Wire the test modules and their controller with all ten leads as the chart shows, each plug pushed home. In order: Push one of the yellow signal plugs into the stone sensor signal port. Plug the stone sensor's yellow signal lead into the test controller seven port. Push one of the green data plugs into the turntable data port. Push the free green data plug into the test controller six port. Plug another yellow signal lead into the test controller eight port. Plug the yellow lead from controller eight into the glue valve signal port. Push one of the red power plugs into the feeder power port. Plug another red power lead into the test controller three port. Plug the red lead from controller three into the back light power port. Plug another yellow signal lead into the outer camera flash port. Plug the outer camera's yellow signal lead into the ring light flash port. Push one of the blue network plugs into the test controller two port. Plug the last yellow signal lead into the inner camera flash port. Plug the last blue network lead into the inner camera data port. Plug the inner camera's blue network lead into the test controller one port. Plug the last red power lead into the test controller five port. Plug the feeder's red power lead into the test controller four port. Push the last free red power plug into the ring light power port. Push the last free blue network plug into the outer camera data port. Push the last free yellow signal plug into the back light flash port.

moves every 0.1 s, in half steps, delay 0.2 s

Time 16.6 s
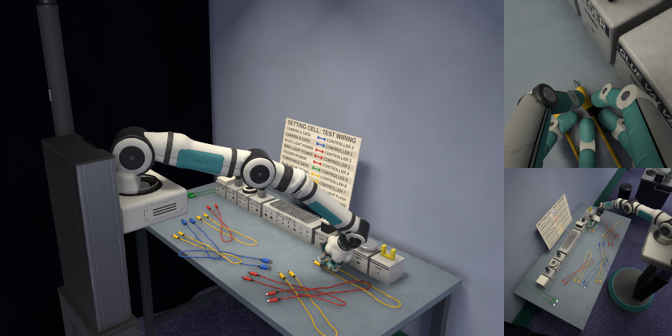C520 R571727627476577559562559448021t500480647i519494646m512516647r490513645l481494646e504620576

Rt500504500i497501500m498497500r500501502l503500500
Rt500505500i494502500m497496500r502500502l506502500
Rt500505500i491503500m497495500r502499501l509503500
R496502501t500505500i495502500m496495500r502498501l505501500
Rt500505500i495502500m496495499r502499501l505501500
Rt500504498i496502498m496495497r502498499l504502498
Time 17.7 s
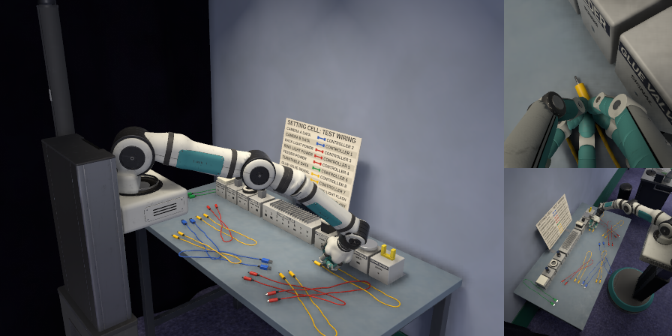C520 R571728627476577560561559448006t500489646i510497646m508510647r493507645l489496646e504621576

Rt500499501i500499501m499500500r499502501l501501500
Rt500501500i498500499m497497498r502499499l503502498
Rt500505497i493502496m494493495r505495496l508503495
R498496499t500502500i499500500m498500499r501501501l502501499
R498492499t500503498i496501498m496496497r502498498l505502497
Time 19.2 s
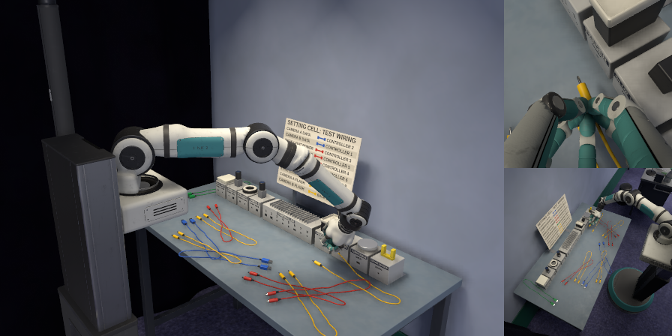C520 R571709627477577560561559448006t500490646i509498646m509510647r494507646l490496647e506600576

R496492501
hold
hold
hold
hold
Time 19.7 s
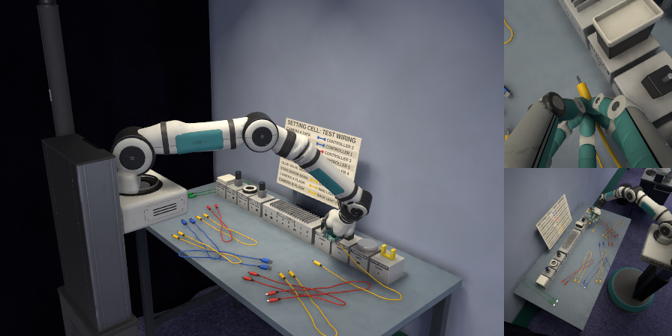C520 R571702627476577560561560448006t500490646i509498646m509510647r494507646l490496647e505592576

R497496497
hold
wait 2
R500488492501512502500
R503476482499526504500
R509470466500540508500
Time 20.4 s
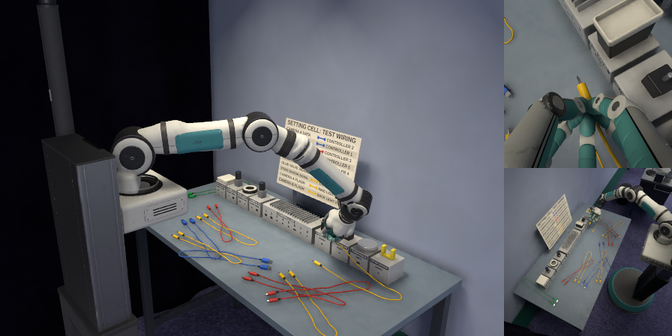C520 R571702627476577560561560448006t500490646i509498646m509510647r494507646l490496647e505592576

R513472454501550510500
R518476442503554510500
R521482439503556510500
R523490439503556510500
R524496441505556509500
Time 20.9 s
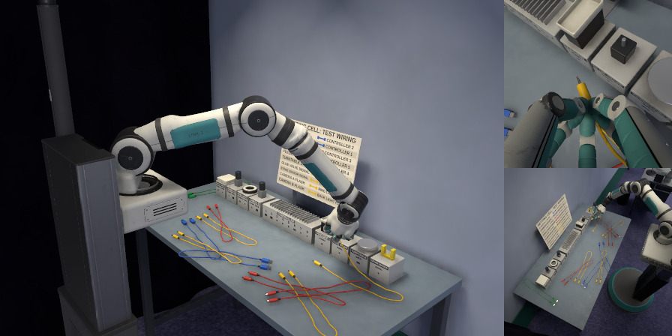C520 R575695616497575567530564429006t500490646i509498646m509510647r494507646l490496647e504579569

R524504441507556508500
R526510440507556508500
R529518443506554507500
R530528447508556506500
R530546453507556504500
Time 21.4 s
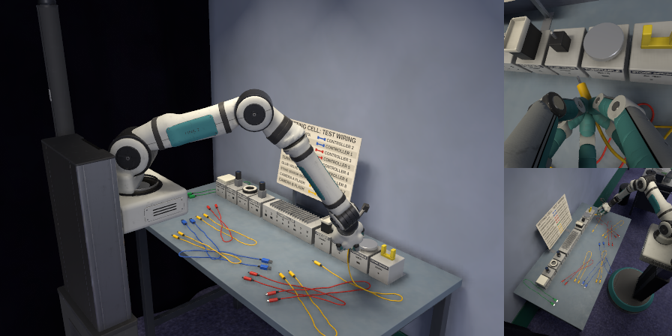C520 R583696600525572565486569429006t500490646i509498646m509510647r494507646l490496647e502573561

R534560461507554504500
R532578476507548502500i493502496
R530586489506540500500
R521574500504528499500
R514552504502516499500
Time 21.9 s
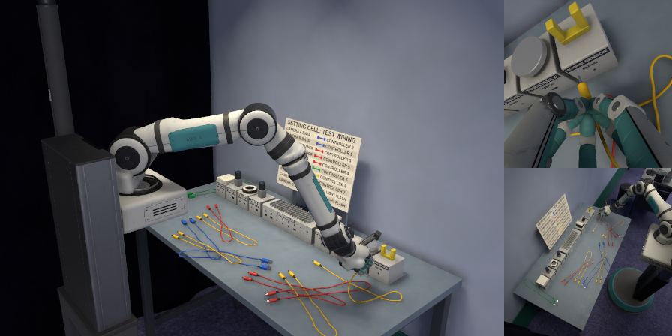C520 R593712589550569552453572449006t500490646i509498646m509510647r494507646l490496647e505582558

R506524505
R499506502
hold
hold
hold
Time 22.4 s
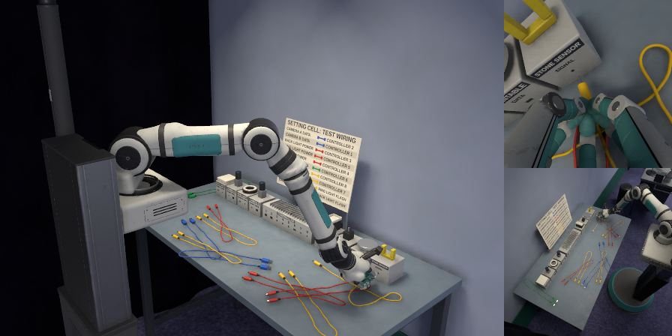C520 R596722589555569547448573455006t500490646i509498646m509510647r494507646l490496647e507593560

hold
hold
R499498502
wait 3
R501496504497496503500
R505496509493492506500
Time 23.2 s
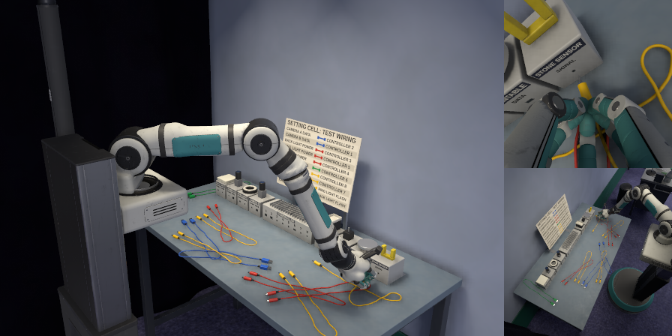C520 R596722590555569547448573455006t500490646i509498646m509510647r494507646l490496647e507593560

R508496512492490509500
R507498510492492509500
R506498507
R506498505498498501500
R506498507
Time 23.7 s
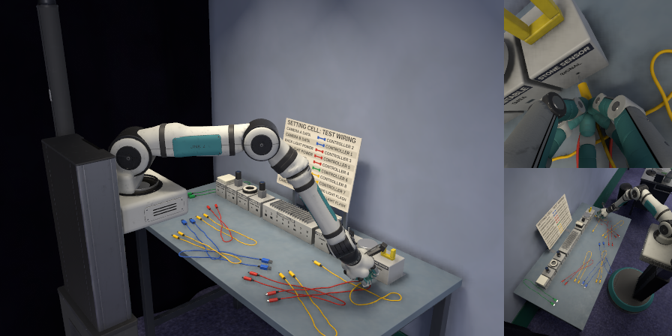C520 R598722592548574547447567448006t500490646i509498646m509510647r494507646l490496647e507594562

R506496507500500500500
R506494507
hold
R504496505
hold
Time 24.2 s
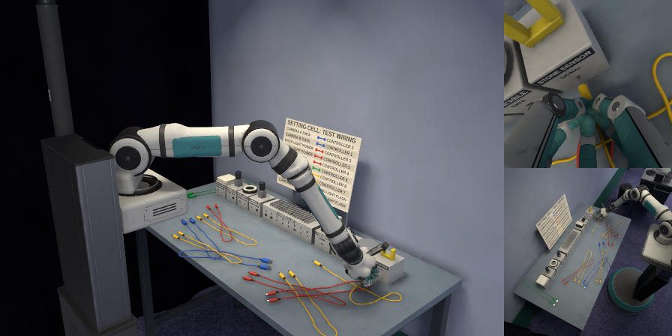C520 R599722593547575546446566447007t500490646i509498646m508511647r494508646l490497646e507595562

hold
R498494499
R491494492
R486496489
R482498489
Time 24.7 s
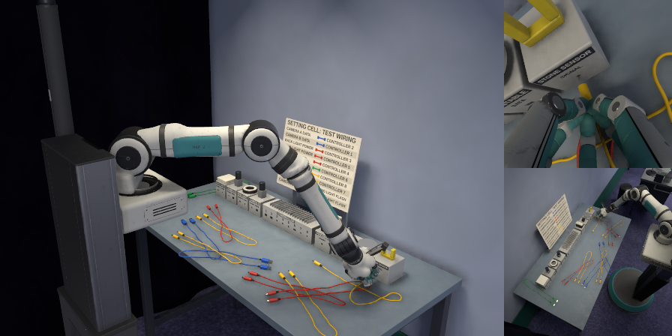C520 R599722592547575546447566447006t500490646i509498646m509511647r494508646l490497646e507595562

R487496491
hold
hold
R498498501
hold
hold
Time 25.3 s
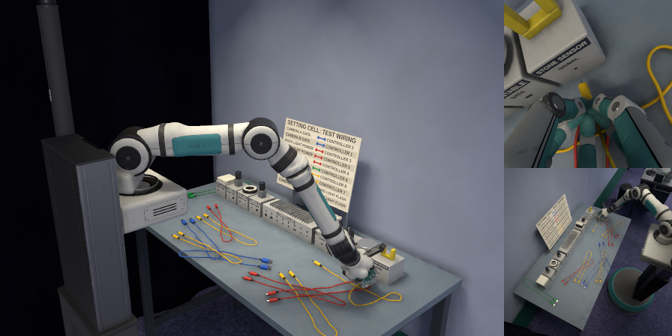C520 R597722591547575547447567448006t500490646i509498646m509510647r494507646l490496646e507593561

R504496505
R509496508
R509498510499498498500
R506498507
R506496507
R506496507
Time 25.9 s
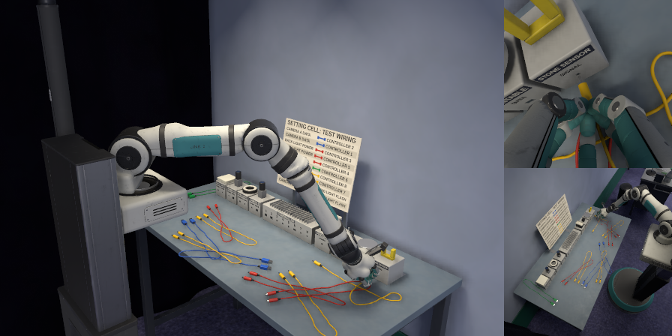C520 R599722592547575547448567447006t500490646i509498646m509510647r494507646l490496646e507594562

hold
R504496505502500499500
hold
hold
R498496499
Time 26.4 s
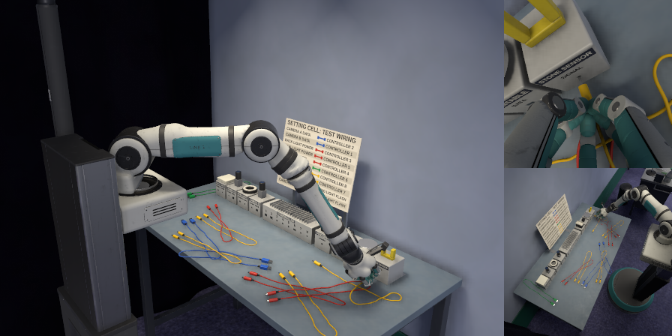C520 R599722593547575547447567447007t500490646i509498646m508511647r494508646l490497646e507595562

R489498493
R483496486
R481496487
R487496491
hold
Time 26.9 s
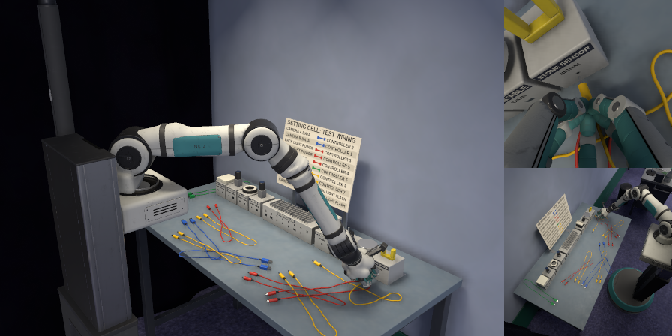C520 R598722591547574547448567448006t500490646i509498646m509510647r494508646l490496646e507594561

hold
hold
R504498505
R509498510499502498500
R510500512
R505498509500502500500
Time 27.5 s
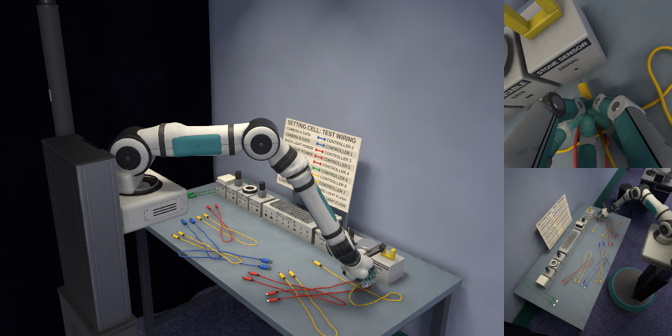C520 R597722591547574547448567448006t500490646i509498646m509510647r494508646l490496646e507593561

R506496507
R508496506
hold
hold
hold
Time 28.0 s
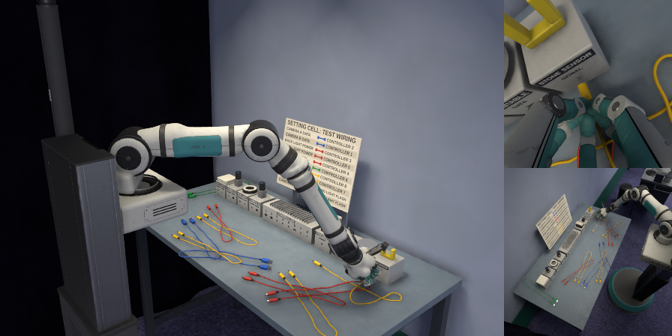C520 R600722593548574547447567448006t500490646i509498646m509510647r494508646l490496646e507595562

R499496502510500491500
R498496501518498482500
R498498499522500477500
R499498498522500477500
R500498500522500477500
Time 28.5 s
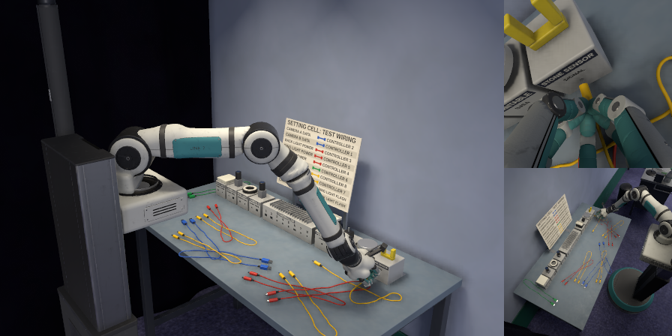C520 R599722593552569551451573452006t500490646i509498646m508510647r494508646l490496646e507596561

R500500500522500477500
R498502499522500477500
R499500498520500477500
R502498501514500485500
R506496507
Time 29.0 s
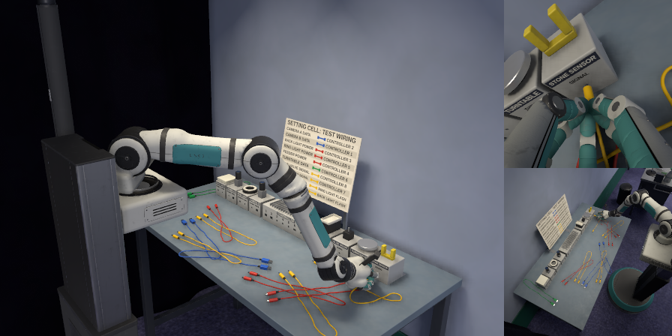C520 R599722593563546562467589468006t500490646i509498646m508510647r494508646l490496646e507606557

R509494510
R512494513
R515494514
R515492516t500506497i492502495m493492494r505493495l509503494
R515494514m493491494r506493495l510503494
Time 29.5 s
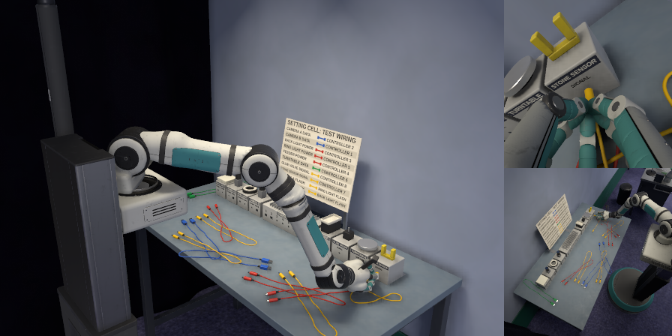C520 R600722593566539564472592473006t500490646i509498646m508510647r494508646l490496646e506611556

R515492514t500505498i493501496m494492495r505494496l508503495
R512494513t500505497i492502495m493491494r506494495l510504494
R505494511t500505498i494501497m494492496r504496498l508504496
R500496506r504496498
R494500502m495491495r504496497
